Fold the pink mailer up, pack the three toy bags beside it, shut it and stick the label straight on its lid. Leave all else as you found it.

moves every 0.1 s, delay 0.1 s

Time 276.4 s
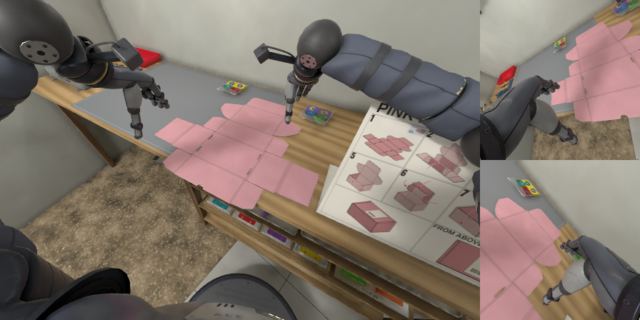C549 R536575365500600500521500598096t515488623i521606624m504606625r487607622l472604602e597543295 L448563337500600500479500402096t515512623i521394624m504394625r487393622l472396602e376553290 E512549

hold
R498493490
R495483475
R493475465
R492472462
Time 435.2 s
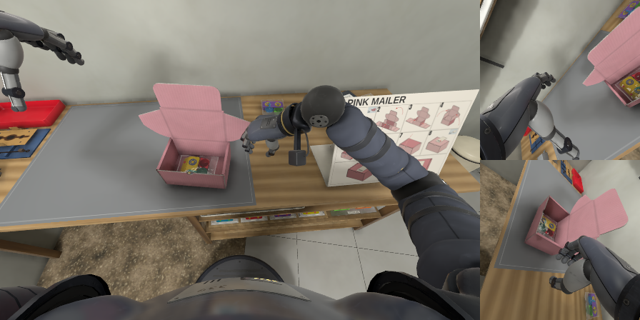C554 R514599329506598516406500533037t515521625i521573626m504573626r488573622l473575609e600590293 L412547328483598501492500400096t515529613i521378613m504377614r487377611l472383592e366545263 E499554

B500500493
B500500485
B500500477
B500500469
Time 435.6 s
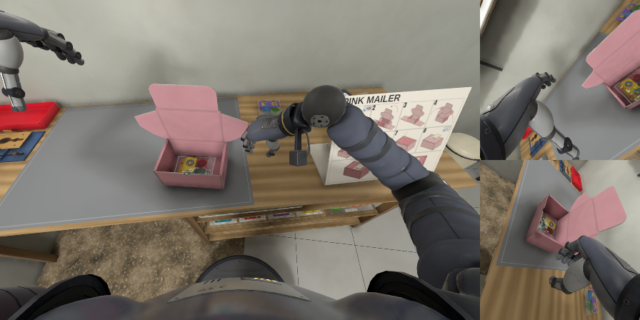C554 R514599329506598516406500533037t515521625i521573626m504573626r488573622l473575610e601590293 L412547328483599502492500400096t515529613i521378613m504377614r487377611l472383592e366545263 E499554

L502500500 B500500462
R501500500 B500500455
R501500500500501500500 B500500449
B500500442
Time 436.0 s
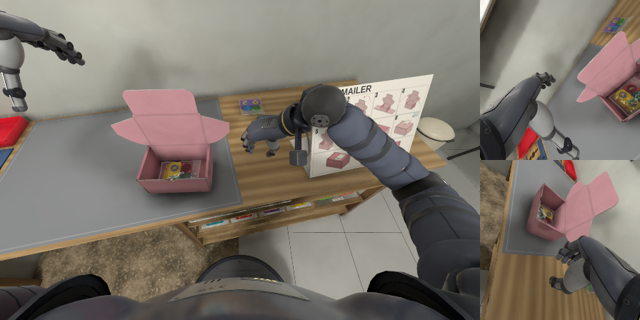C554 R515599329506598516406500534037t515521625i521573626m504573626r488573622l473575609e601590293 L412547328483599501492500400096t515529613i521378613m504377614r487377611l472383592e366545263 E499554

L501499501 B500500437
R501500500 B500500432
B500500428
B500500423
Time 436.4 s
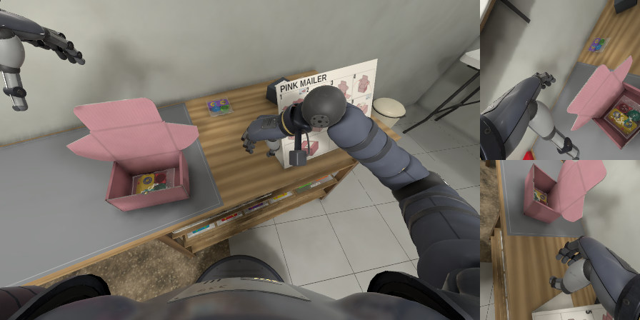C554 R515599329506598516406500534037t515521625i521573626m504573626r488573622l473575609e601590293 L412547328483599501492500400096t515529613i521378613m504377614r487377611l472383592e366545263 E499554

B500500420
B500500418
B500500416
B500500415
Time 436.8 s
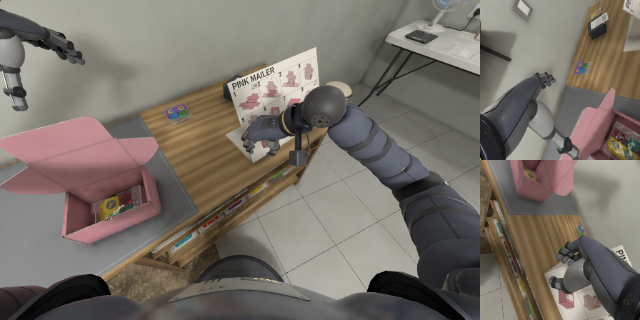C554 R515599329506598516406500534037t515521625i521573626m504573626r488573622l473575609e598590296 L412547328483598501492500400096t515529613i521378613m504377614r487377611l472383592e365545259 E499554

B500500414
B500500415
B500500416
B500500419
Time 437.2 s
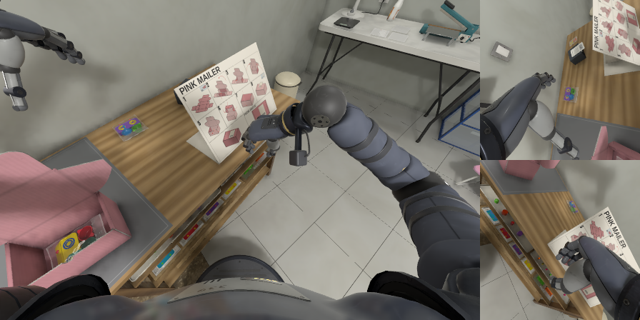C554 R515599329506598516406500534037t515521625i521573626m504573626r488573622l473575610e601590293 L412547328483598501492500400096t515529613i521378613m504377614r487377611l472383592e366545263 E499554

B500500421
B500500424
B500500428
B500500433
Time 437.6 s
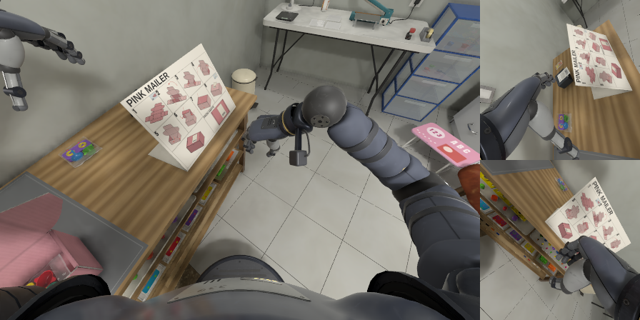C554 R515599329506598516406500534037t515521625i521573626m504573626r488573622l473575609e601590293 L412547328483598501492500400096t515529613i521378613m504377614r487377611l472383592e366545263 E499554

B500500439
B500500445
B500500451
L499500499 B500500457
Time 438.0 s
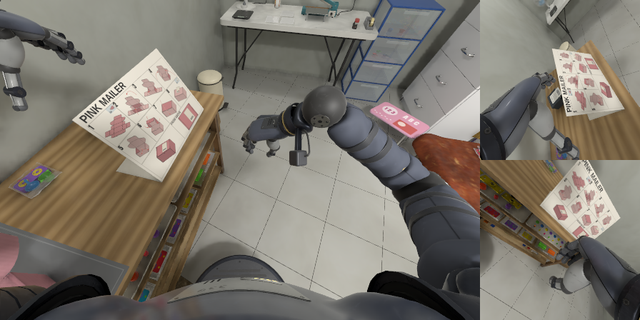C554 R515599329506598516406500534037t515521625i521573626m504573626r488573622l473575609e601590293 L412547328483598501492500400096t515529613i521378613m504377614r487377611l472383592e366545264 E499554

R499500500 B500500464
B500500472
B500500479
L499500499 B500500487
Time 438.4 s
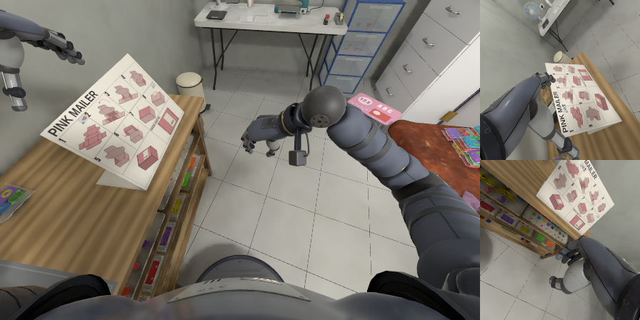C554 R514599329506598516406500534037t515521625i521573626m504573626r488573622l473575609e600590293 L412547328483598501492500400096t515529613i521378613m504377614r487377611l472383592e366545263 E499554

R499500500
L499500499 B504500500
B512500501
B521500500
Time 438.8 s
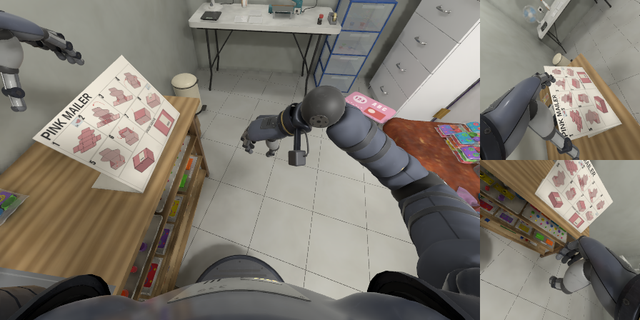C554 R514599329506598517406500534037t515521625i521573626m504573626r488573622l473575609e600591295 L412546328483598502492500400096t515529613i521378613m504377614r487377611l472383592e366545264 E499554

B529500500
B536500500
B544500501
R500500500 B551500501
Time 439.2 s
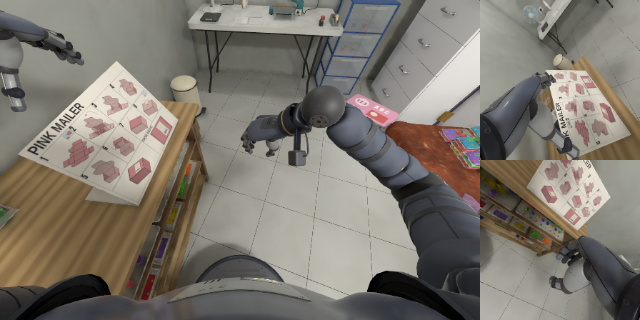C554 R514599329506598516406500534037t515521625i521573626m504573626r488573622l473575609e600590291 L412547328483598502492500400096t515529613i521378613m504377614r487377611l472383592e366545261 E499554

B556500500
B561500500
B565500500
B569500501
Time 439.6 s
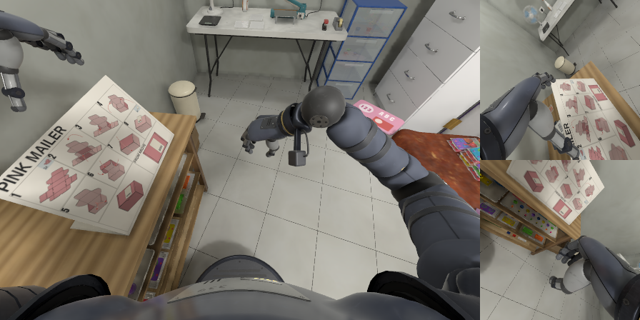C554 R514599329506598516406500534037t515521625i521573626m504573626r488573622l473575609e600590290 L412547328483598502492500400096t515529613i521378613m504377614r487377611l472383592e366545260 E499554

B571500500
B572500500
B572500500
B571500501
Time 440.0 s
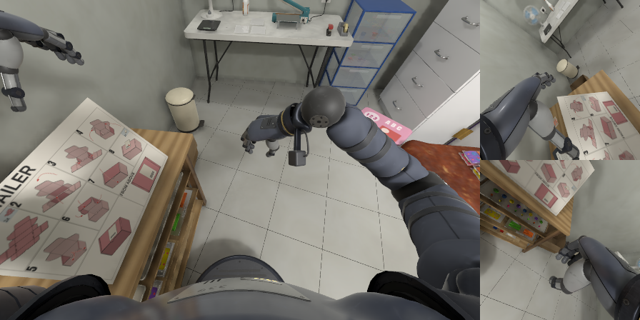C554 R514599329506598516406500534037t515521625i521573626m504573626r488573622l473575610e600590293 L412547328483598501492500400096t515529613i521378613m504377614r487377611l472383592e366545263 E499554

B568500501
B565500500
B561500500
B557500500
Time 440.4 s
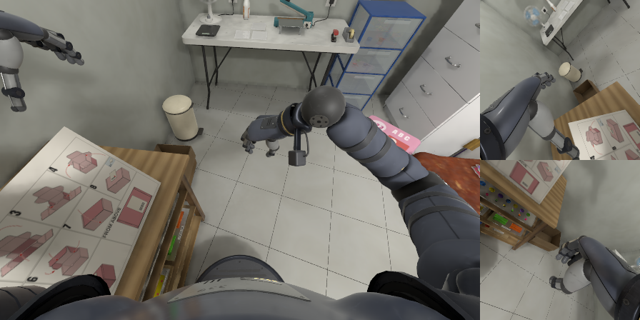C554 R514599329506599516406500534037t515521625i521573626m504573626r488573622l473575609e600590290 L412547328483598501492500400096t515529613i521378613m504377614r487377611l472383592e366545259 E499554

B551500500
B544500500
B536500500
B529500500
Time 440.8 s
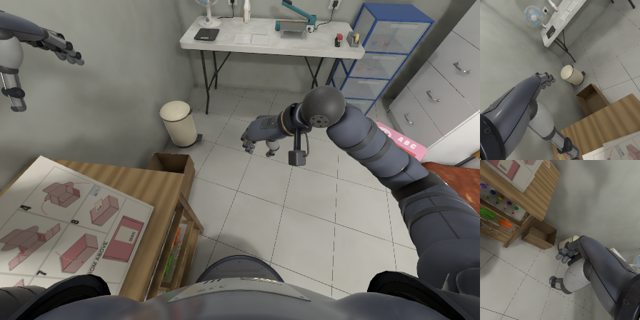C554 R514600328506599516406500534037t515521625i521573626m504573626r488573622l473575609e600590293 L412547328483598501492500400096t515529613i521378613m504377614r487377611l472383592e366545262 E499554

B521500500
B512500501
B504500502
B501500508
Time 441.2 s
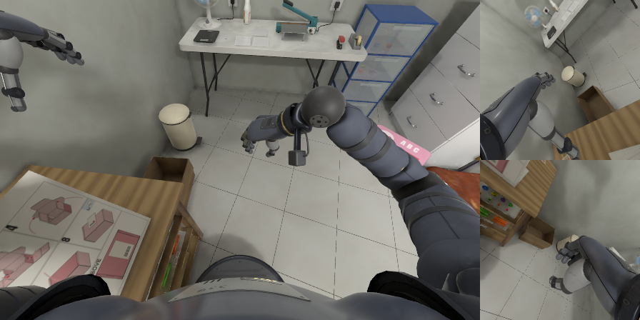C555 R514600328506599516406500534037t515521625i521573626m504573626r488573622l473575610e600590293 L412547328483598501492500400096t515529613i521378613m504377614r487377611l472383592e366545262 E499554

B500500518
R499500500500499500500 B500500532
L498501501 B500500543
B500500553
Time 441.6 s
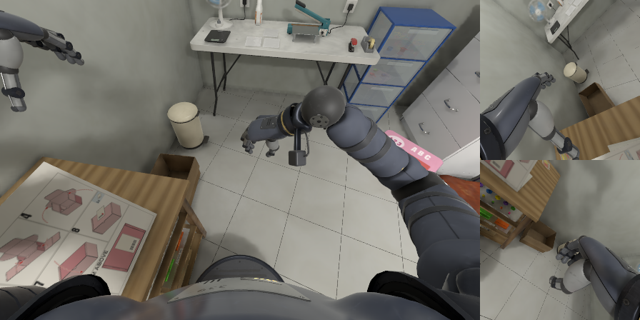C554 R514600329506599516406500533037t515521625i521573626m504573626r488573622l473575609e600590293 L412547328483598501492500400096t515529613i521378613m504377614r487377611l472383592e366545263 E499554

R499499499 L499500498 B500500561
B500500569
L499500499 B500500574
R499500500 L499500500 B500500578
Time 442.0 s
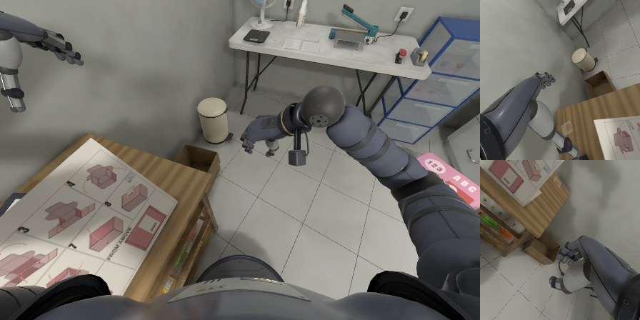C554 R514599329506599516406500533037t515521625i521573626m504573626r488573622l473575609e600590294 L412547328483598501492500400096t515529613i521378613m504377614r487377611l472383592e366545262 E499554

B500500579
L500499499 B500500579
B500500577
B500500574
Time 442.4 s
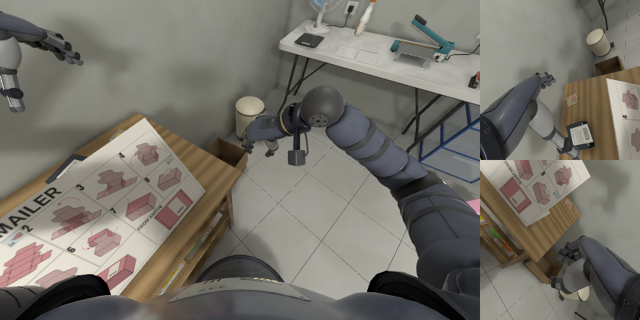C554 R514599329506599516406500533037t515521625i521573626m504573626r488573622l473575609e600590294 L412547327483599501492500400096t515529613i521378613m504377614r487377611l472383592e366545262 E499554

B500500568
B500500560
R501500500 L501500500 B500500550
B500500540
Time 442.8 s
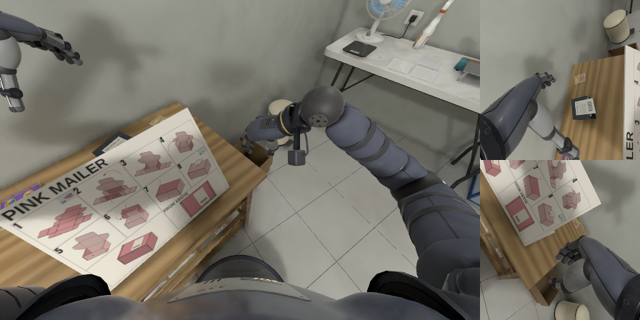C554 R514599329506598516406500533037t515521625i521573626m504573626r488573622l473575609e600590294 L412547328483599502492500400096t515529613i521378613m504377614r487377611l472383592e366545262 E499554

L502500501 B500500529
R502500500 B500500518
hold
hold
